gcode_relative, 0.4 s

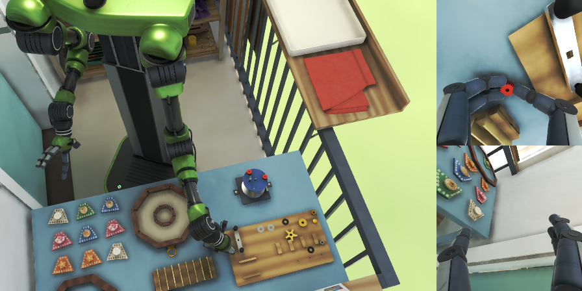R 392 -169 153, 99 7 -15, 16 -26 95, 126, tips 0 -75 146, 12 74 147, -12 74 147. L 474 535 2, 0 0 -100, 8 100 0, 9, tips 0 13 129, 12 -13 131, -12 -13 131. Base. Camera 851 584 1674, -44 -9 -89, -27 96 3

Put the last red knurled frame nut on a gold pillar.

T2 G91 G1 X-4.3 Y1.2 Z27.0 A0.0 B0.0 C1.5 S0.0
